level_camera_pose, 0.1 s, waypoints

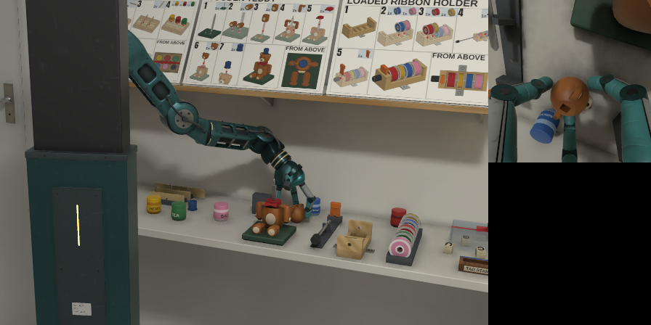R 169 612 1830, 24 97 4, -79 17 59, 55, tips 0 -36 152, 32 19 152, -31 18 153. Base. Camera 641, 1 24 97, 100 -2 0
R542653708524597504421517559055t500500500i500500500m500500500 B500500500

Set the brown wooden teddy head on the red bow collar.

R542653707524597503421518559036t500506500i495497500m506497500 B499500500
